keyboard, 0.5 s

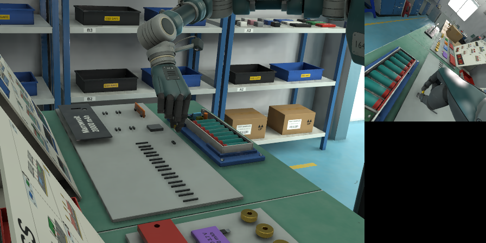R 11 365 957, 1 100 0, 42 -1 -91, 0, tips 15 36 124, 17 57 126, 6 44 68, -10 40 60, -21 40 54. Base. Camera 419, 3 35 94, 100 -7 0

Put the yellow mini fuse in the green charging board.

> d32 r13 w92 index 0 -1 -1 middle 0 0 -3 ring 0 1 -3 little -1 0 -2
